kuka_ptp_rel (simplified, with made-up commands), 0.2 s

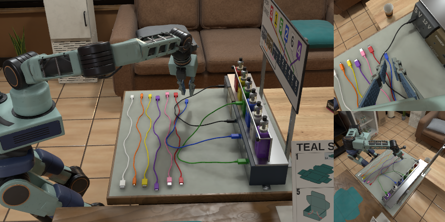R joints -111 -70 -99 96 -60 57 -26, 595 -111 860, 29 30 -91, 72 -70 0, 20. Torso joints 271. Base. Camera -139 -1312 1623, 40 75 -52, 87 -49 -3

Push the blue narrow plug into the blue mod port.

PTP_REL {A1 -3.53, A2 0.29, A3 -3.07, A4 -1.59, A5 2.26, A6 -2.06, A7 -4.15}
